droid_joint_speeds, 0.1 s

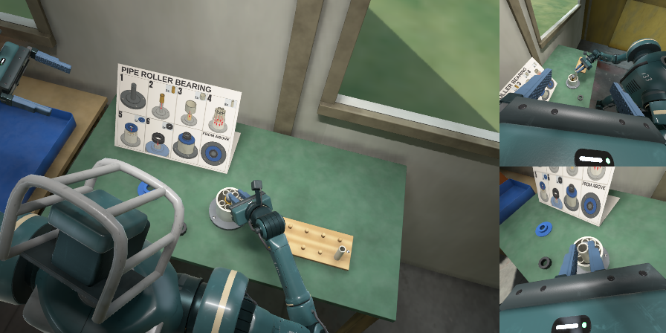R joints 9 41 -18 128 -129 59 -5, 452 -140 164, 59 58 -56, 70 -72 0, 20. L joints 81 67 -26 95 -41 92 -31, 370 264 563, 15 -91 -40, -99 -13 -8, 110. Torso joints 474. Base. Camera -162 -266 1262, 55 9 -83, 26 -96 7

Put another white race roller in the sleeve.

[-0.04, -0.02, -0.02, -0.03, -0.03, -0.05, -0.04, 0.87, 0.00, 0.00, 0.00, 0.00, 0.00, 0.00, 0.00, 0.00, 0.000, 0.000, 0.000, 0.00]
